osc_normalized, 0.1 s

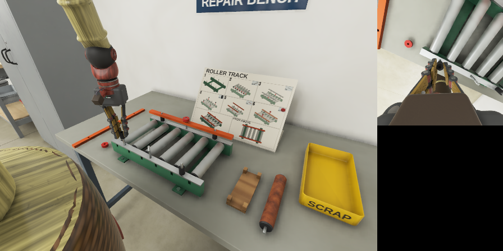R 368 333 123, 0 0 -100, 69 -72 0, 18. Camera 174 -271 498, 56 64 -52, 74 -67 -3

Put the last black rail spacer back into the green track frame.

[-0.001, 0.003, -0.015, 0.000, 0.000, 0.000, 0.81]
